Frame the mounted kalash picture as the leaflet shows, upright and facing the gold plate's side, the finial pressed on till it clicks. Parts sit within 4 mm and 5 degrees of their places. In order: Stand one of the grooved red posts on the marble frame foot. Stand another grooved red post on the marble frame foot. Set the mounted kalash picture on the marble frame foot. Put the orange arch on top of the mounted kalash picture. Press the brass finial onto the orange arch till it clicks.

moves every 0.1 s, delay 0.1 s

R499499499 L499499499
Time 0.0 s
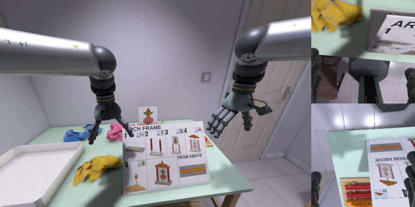C521 R573556333500600501401500488126t500425645i523574647m500574647r477574647e599488262 L456567337500600499599500513126t500576645i523426647m500426647r477426647e417492271

R499498499 L499498499
R499494499e499495502 L499494499e501496501
R500488498e500489502 L500489498e500490502
R500483498e500484502 L500484498e500484502
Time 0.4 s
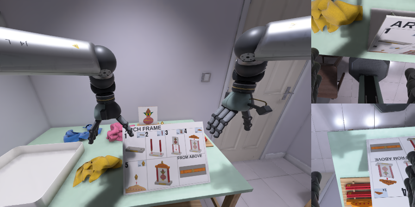C521 R572556333500600501401500487126t500425645i523574647m500574647r477574647e599489262 L456567337500600499599500513126t500576645i523426647m500426647r477426647e417492271

R499479498e499480502 L499480498e501481501
R499476499e497478501 L499476499e502479500
R499473499e495477501 L499473499e504478500
R499474499e495477501 L499474499e504478500
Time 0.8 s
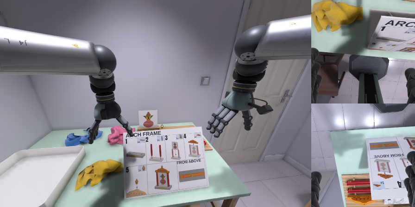C521 R573555333500600501401500487126t500425645i523574647m500574647r477574647e599489262 L456566337500600499599500513126t500576645i523426647m500426647r477426647e418492270

R499478499e498479502 L499478499e502480501
R500478499e499479502 L500479499e501480502
R500481499e500480502 L500481499e500481502
R499480499e500480502 L499480498e500480502
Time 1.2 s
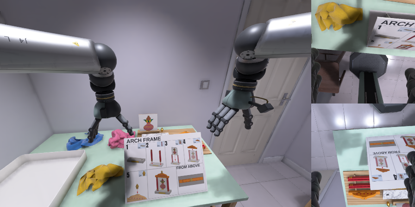C521 R573554333500600501401500488126t500425645i523574647m500574647r477574647e598489262 L456565337500600499599500513126t500576645i523426647m500426647r477426647e418492270

R499478498e499479502 L499478498e501479501
R499478498e499480502 L499479499e501480502
R500478498e499479502 L499478499e501480502
R500478499e499479502 L500478499e501479502
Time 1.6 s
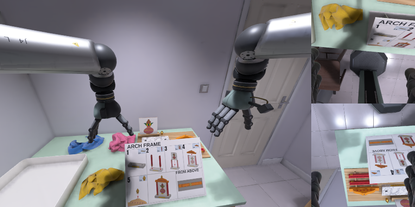C521 R573555333500600501401500488126t500425645i523574647m500574647r477574647e598488262 L456565337500600499599500513126t500576645i523426647m500426647r477426647e418491270

R499478499e498479502 L500478498e501479501
R499479499e499480503 L499480498e501480502
R499478499e499479502 L499478499e501480502
R499478499e499479502 L499478499e501480502
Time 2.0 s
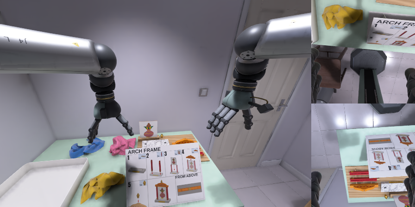C521 R573555333500600501401500488126t500425645i523574647m500574647r477574647e598489262 L456565337500600499599500513126t500576645i523426647m500426647r477426647e418492270

R499478498e499479502 L500478498e501480501
R499479498e499480502 L499479498e501480501
R499479498e499479502 L499479499e501480501
R500478499e499479502 L499479499e501480502
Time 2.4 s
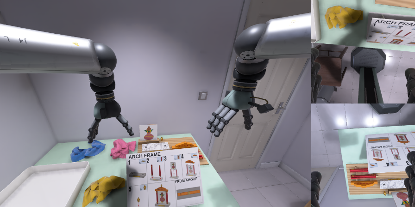C521 R572555333500600501401500487126t500425645i523574647m500574647r477574647e598489262 L456565337500600499599500513126t500576645i523426647m500426647r477426647e418492270

R500479499e500480503 L499481498e500481502
R499484499e502482503 L499484498e498482503
R499489498e502486503 L500488499e499486503
R499494498e501493503 L500494499e500494503
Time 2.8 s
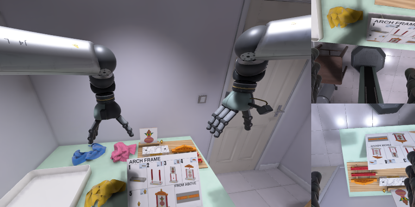C521 R573556333500600501401500487126t500425645i523574647m500574647r477574647e599489262 L456567337500600499599500513126t500576645i523426647m500426647r477426647e417492270

hold
hold
hold
hold
B501500500
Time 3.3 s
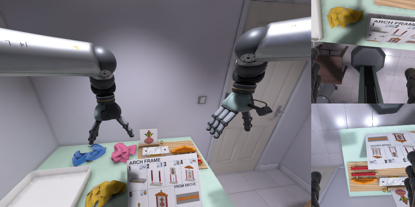C521 R573557333500600501401500488126t500425645i523574647m500574647r477574647e600488262 L456567337500600499599500513126t500576645i523426647m500426647r477426647e417492271

B506498502
B515495506
B525492510
B533490512
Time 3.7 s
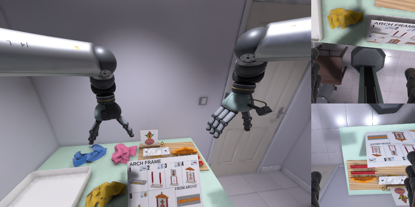C520 R572556334500600501401500487126t500425645i523574647m500574647r477574647e600489262 L456567338500600500599500513126t500576645i523426647m500426647r477426647e417492272

B541487515
B547485517
B551484519
B552484520
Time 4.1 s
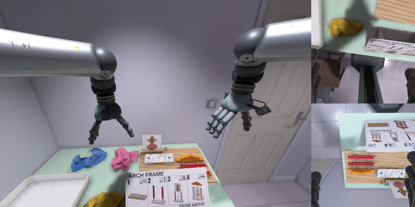C521 R572557334500600501401500487126t500425645i523574647m500574647r477574647e599488259 L456567338500600499599500513126t500576645i523426647m500426647r477426647e417492269

B552484520
B552485519
B548486518
B543487516
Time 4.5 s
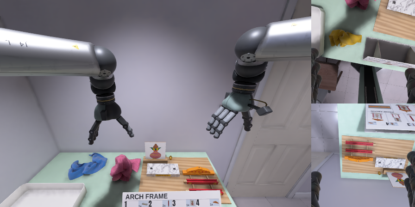C521 R572557333500600501401500488126t500425645i523574647m500574647r477574647e599488261 L456567337500600499599500513126t500576645i523426647m500426647r477426647e417492270

B536488514
B529491511
B520494507
B510497503
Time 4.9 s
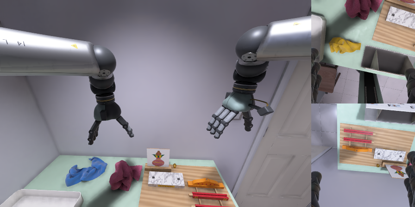C521 R573557332500600500401500488126t500425645i523574647m500574647r477574647e599488259 L456567336500600499599500513126t500576645i523426647m500426647r477426647e417491268

hold
hold
hold
hold
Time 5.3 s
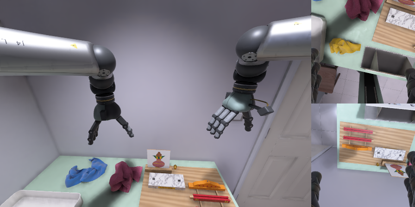C521 R573556333500600501401500487126t500425645i523574647m500574647r477574647e600488262 L456567337500600500599500513126t500576645i523426647m500426647r477426647e417491271

hold
hold
Ri500506498r500506498
Ri500516492r500516492
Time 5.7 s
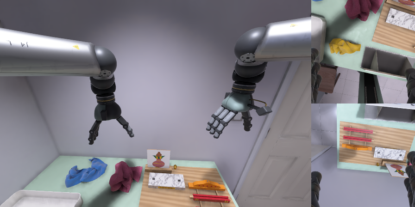C521 R573557333500600500401500487126t500425645i523574647m500574647r477574647e599488262 L456567337500600499599500513126t500576645i523426647m500426647r477426647e417492270

Ri500516491r500516491 L499498496
Ri500523485r500523485
Ri500516489r500516489
Ri500511491r500511491
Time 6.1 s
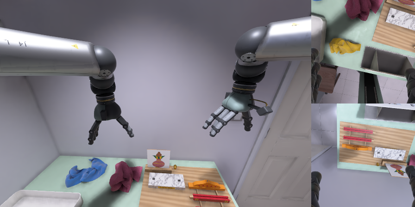C521 R573556333500600501401500488126t500424645i523596635m500574647r477596635e600488262 L456567337500600499599500513126t500576645i523426647m500426647r477426647e417492271

hold
hold
Ri500504496r500504496
R501498497i500504496r500504496
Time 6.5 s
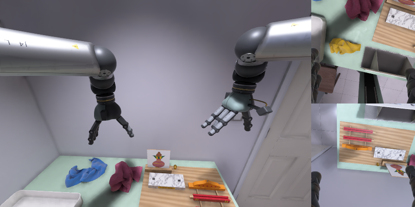C521 R573556333500600501401500487126t500424645i523599633m500574647r477599633e600488262 L456567337500600499599500513126t500576645i523426647m500426647r477426647e417492271

R505498498501501500500i500504496r500504496
R510498499
R516498498502501501500
R521498497503502501500
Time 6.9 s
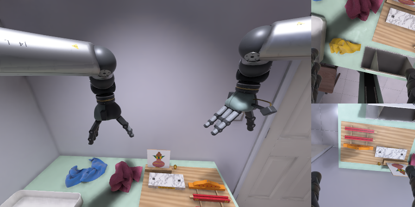C521 R576556333500600502401500488126t500424645i523598633m500574647r477598633e601489261 L456567337500600499599500513126t500576645i523426647m500426647r477426647e417492271

R527498496503503501500i500504496r500504496e511503487
R531499495503503502500e512504485
R535500493504503502500e516507483
R538502491504504502500e519510481
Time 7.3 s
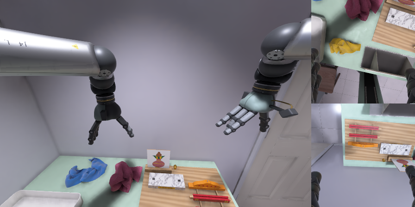C521 R588556332497600507400497492126t500424645i523598633m500574647r477598633e606491255 L456567337500600499599500513126t500576645i523426647m500426647r477426647e417492271

R541505490504504503500i500504496r500504496e520512480
R542510488504503503500e521515480
R542514486504502503500e522518480
R542518485503502504500r500506494e524522480
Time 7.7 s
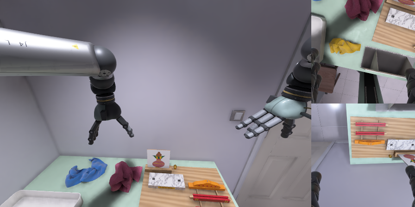C521 R609560327492599514400492497126t500424645i523598633m500574647r477598633e618499242 L456567337500600499599500513126t500576645i523426647m500426647r477426647e417492271

R539523484503502505500i500504496e524525481
R536530484503501505500e524528482
R531536484502499505500r500504496e523531484
R525540485502497505500e522534488
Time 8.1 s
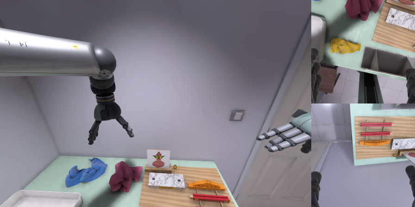C521 R623571322484597518401484498126t500424645i523598634m500574647r477599632e626508235 L456567337500600499599500513126t500576645i523426647m500426647r477426647e417492271

R519545487501496505500i500504496e521537491
R512548490501495506500e520538495
R505551493501493506500e518539499
R497553495501491505500r500504496e516540504
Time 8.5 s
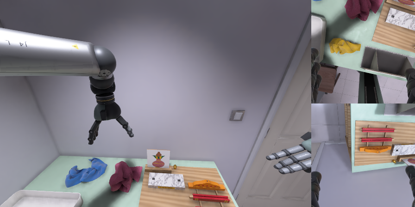C521 R631592317474595518404475491126t500424645i523597634m500574647r477598633e635524231 L456567337500600499599500513126t500576645i523426647m500426647r477426647e417492271

R490553498501489505500i500504497e514541508
R484551501501487504500e512541512
R478550504501485503500e509539519
R474545506501484502500i500504496r500504496e506533522
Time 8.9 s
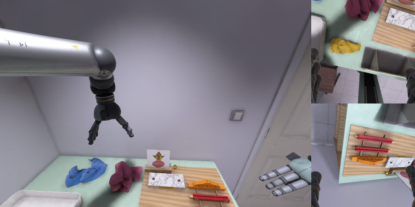C521 R625618318463592513410468471126t500424645i523599632m500574647r477598633e642545235 L456567337500600499599500513126t500576645i523426647m500426647r477426647e416492271

R471541507502483501500e504532523
R470538508502482500500i500504497e502530527
R470534510503481498500i500503498e499524530
R472530511503480497500i500504497r500504496e497516531
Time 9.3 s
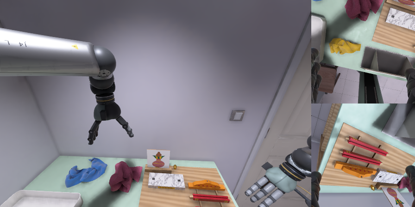C521 R614634321460592505420468450126t500424645i523601631m500574647r477598633e644555242 L456567337500600499599500513126t500576645i523426647m500426647r477426647e416492271

R474526511504479496500i500501499e496513532
R478524511505478494500
R482519512505479493500
R485516512505479492500r500504496e492503529 Le502500502
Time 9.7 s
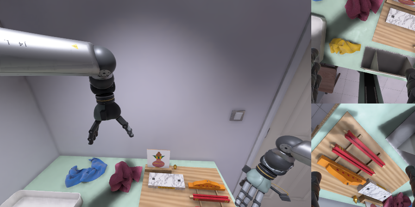C521 R604645326467594499438477425126t500424645i523602629m500574647r477598633e642561255 L456567337500600499599500513126t500576645i523426647m500426647r477426647e417492271

R490512512505479491500e492497527
R493509514506477490500e491494528
R495507513505479489500e490493526
R498505511504483491500r500504496e492493521
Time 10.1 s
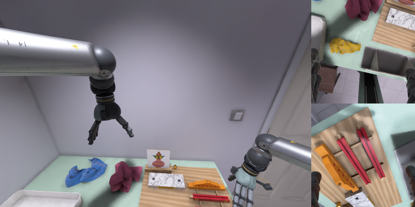C521 R601651332479598497462489408126t500424645i523602629m500574647r477597634e639562266 L456567337500600499599500513126t500576645i523426647m500426647r477426647e417492271

R500502510504485492500e491493517
R502500509504487492500e494493514
R502499508503489492500e492493515
R502498506502491493500r500504497e493493513
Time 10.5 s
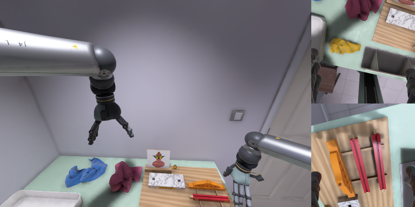C521 R601652337492600499482498402126t500424645i523602629m500574647r477597634e636559273 L456567337500600499599500513126t500576645i523426647m500426647r477426647e417492271

R502498505502493495500e496494508
R502498504502494496500
R501498502r500504496
R500498500500499499500
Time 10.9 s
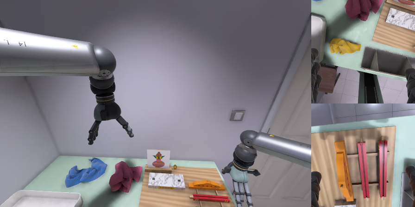C521 R603651340499600501492501400126t500424645i523602629m500574647r477599632e635556277 L456567337500600499599500513126t500576645i523426647m500426647r477426647e417492270

Rr500504497
Rr500502498
Rr500504496
Rr500502498
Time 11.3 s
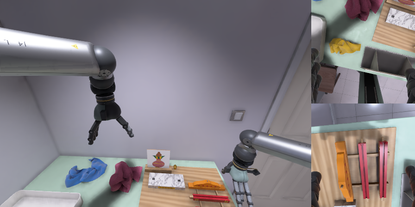C521 R603651340500600501493501400126t500424645i523602629m500574647r477601631e634556277 L456567337500600499599500513126t500576645i523426647m500426647r477426647e417492270

hold
R499499498
R498498497
hold
hold
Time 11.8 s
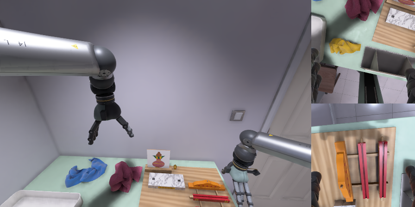C521 R603651339500600501493501400126t500424645i523602629m500574647r477603629e634556277 L456567337500600499599500513126t500576645i523426647m500426647r477426647e417492270

hold
Rt500503500m500497500 L499501499500498500500
R499500499t500507500m500494500 L500502499499495500500e505500502
R499502499t500509500m500491500 L501505500499490499500e506499502
R500504499t500510500m500490500 L501507500498486499500
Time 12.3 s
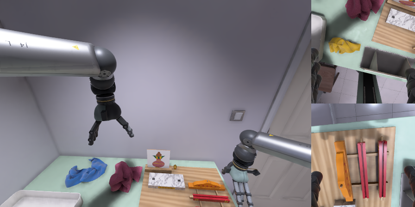C521 R603651339500600501493501400125t500428645i523602629m500570647r477603629e634556277 L456568337500600499599500516126t500576645i523426647m500426647r477426647e417492271

R500505499t500510500m500489500 L501509500498483499500
R499505499t500508500m500489500 L502510501498480499500
R499505499t500506499m500489499 L502511501497479498500
R499505498t500506499m500489499 L501512501497479498500e498509510
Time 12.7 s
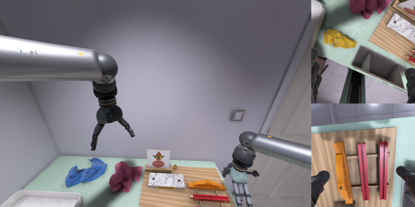C521 R603654339500600501493501400098t500440646i523602629m500556647r477603629e634557278 L457572338502600495590500544126t500576645i523426647m500426647r477426647e416495275

R499505498t500506500m500489500 L501511501498479498500e498506506
R500505498t500507500m500489500 L502511500498479498500e495508507
R500505499t500508500m500489500 L502511500498479498500
R499505499t500509500m500488500 L502511500498479497500
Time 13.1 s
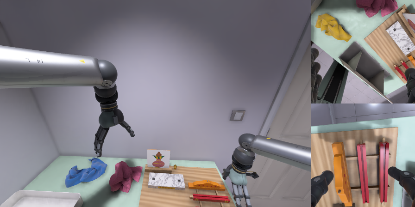C521 R603657339500600501493501400079t500446645i523602629m500543646r477603629e634558278 L458577339507600493571500570126t500576645i523426647m500426647r477426647e413498278

R499505499t500509499m500488500 L501511501498480497500
R499505499t500509500m500488500 L501511501498479497500
R499505499t500509500m500495500 L502510500499479497500
R499505499t500509500m500495500 L502510500499479497500
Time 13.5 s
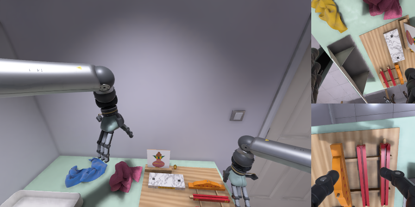C521 R603659339500600501493501400059t500454645i523602629m500531647r477603629e634558279 L460582339512599492550500587126t500576645i523426647m500426647r477426647e409503280

R499505499t500510500 L502511500499480497500
R499505499t500511500 L502511500500479496500
R499505499t500501500 L502511500500479496500
R499505498t500508498i500498502m500486496r500497503 L501511500500479496500
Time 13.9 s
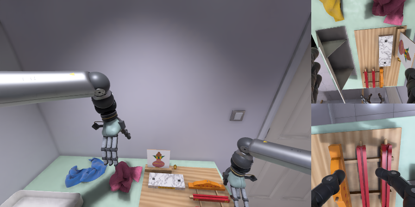C521 R603662339500600501493501400044t500465645i523602629m500526646r477603629e633559279 L461587340518598496520500598126t500576645i523426647m500426647r477426647e402509282

R500505498t500502500i500500499m500500501r500500501 L502511500500479497500
R500505499t500505500m500502501 L502510500500480497500
R500505499t500501500m500504501 L502510500501480496500
R499505499t500503500i500504496m500503500 L502510500501480496500e489511499
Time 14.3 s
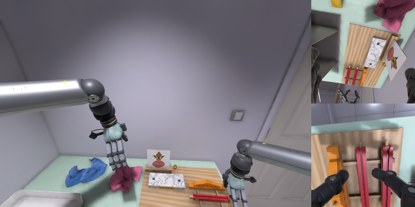C521 R603665339500600501493501400036t500469645i523600631m500523646r477602630e633560280 L462592341523597503489500599126t500576645i523426647m500426647r477426647e396516283

R499504499i500504496 L502510499501481497500
R499503499i500504496 L501508499501483498500
R499502498i500504496 L501505499501489498500
R499501498i500504496 L500503499500493498500
